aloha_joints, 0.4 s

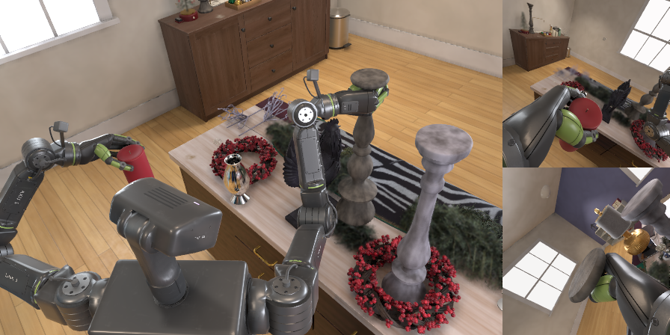R joints 71 13 -7 89 118 87 -64, 567 -453 589, 81 -58 8, -58 -81 -1, 0, tips 14 47 122, 22 51 125, 5 50 124, -12 47 122, -26 50 109. L joints 83 73 -37 116 -68 68 -113, 400 193 481, -4 -82 -57, -100 5 0, 63, tips 15 -15 124, 21 -91 125, 4 -94 125, -13 -94 121, -27 -89 109. Torso joints 423. Camera -369 -259 1110, 75 13 -65, 9 -99 -10
[1.441, 1.273, -0.653, 2.018, -1.189, 1.190, -1.979, 0.65, 0.015, -0.015, 0.124, 0.021, -0.091, 0.125, 0.004, -0.094, 0.125, -0.013, -0.094, 0.121, -0.027, -0.089, 0.109, 1.239, 0.225, -0.131, 1.548, 2.056, 1.522, -1.111, 0.00, 0.014, 0.047, 0.122, 0.022, 0.051, 0.125, 0.005, 0.050, 0.124, -0.012, 0.047, 0.122, -0.026, 0.050, 0.109, 0.423]

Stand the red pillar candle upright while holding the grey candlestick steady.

[1.603, 1.083, -0.698, 1.912, -1.285, 1.301, -1.871, 0.50, 0.018, -0.052, 0.114, 0.021, -0.073, 0.125, 0.004, -0.081, 0.125, -0.013, -0.088, 0.121, -0.027, -0.089, 0.109, 1.159, 0.150, -0.268, 1.823, 2.028, 1.727, -1.233, 0.00, 0.020, 0.074, 0.107, 0.019, 0.031, 0.115, 0.005, 0.043, 0.120, -0.012, 0.047, 0.122, -0.027, 0.050, 0.108, 0.423]
